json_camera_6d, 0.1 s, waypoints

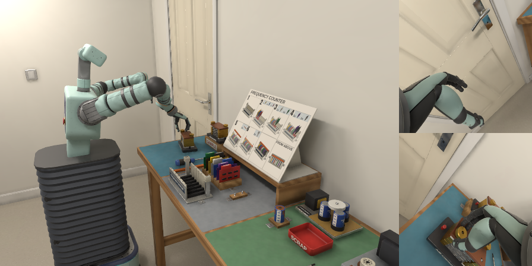R -98 -19 1753, 3 95 32, 96 -11 24, 30, tips 13 18 105, 18 61 105, 4 60 105. L -304 -228 2207, 3 94 33, -91 16 -38, 66, tips 13 0 104, 18 -78 105, 3 -79 106. Base. Camera 658, -2 -94 -33
{"right": {"position": [-0.098, -0.019, 1.753], "rotation": [-0.261, -0.303, 0.916, 0.965, -0.112, 0.238], "gripper": 0.030, "thumb": [0.013, 0.018, 0.105], "index": [0.018, 0.061, 0.105], "middle": [0.004, 0.060, 0.105]}, "left": {"position": [-0.304, -0.228, 2.207], "rotation": [0.414, 0.290, -0.863, -0.910, 0.160, -0.383], "gripper": 0.066, "thumb": [0.013, 0.000, 0.104], "index": [0.018, -0.078, 0.105], "middle": [0.003, -0.079, 0.106]}, "base": [0.000, 0.000, 0.000]}

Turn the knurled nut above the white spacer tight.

{"right": {"position": [-0.097, -0.019, 1.753], "rotation": [-0.808, -0.175, 0.562, 0.589, -0.275, 0.760], "gripper": 0.031, "thumb": [0.013, 0.018, 0.105], "index": [0.018, 0.062, 0.105], "middle": [0.003, 0.060, 0.105]}, "left": {"position": [-0.304, -0.228, 2.207], "rotation": [0.409, 0.293, -0.864, -0.912, 0.157, -0.378], "gripper": 0.066, "thumb": [0.013, 0.000, 0.104], "index": [0.018, -0.078, 0.105], "middle": [0.003, -0.078, 0.106]}, "base": [0.000, 0.000, 0.000]}
